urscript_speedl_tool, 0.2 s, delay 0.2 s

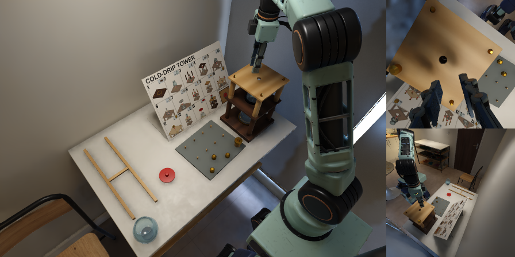R 233 571 732, 0 100 1, 1 1 -100, 32. Base. Camera 914, 1 80 60, 100 -1 0

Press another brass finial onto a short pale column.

speedl(in_tool([-0.085, 0.205, 0.103, 0.00, 0.00, 0.00]), a=5)
rq_move(185)
set_base([0.000, 0.000, 0.00])
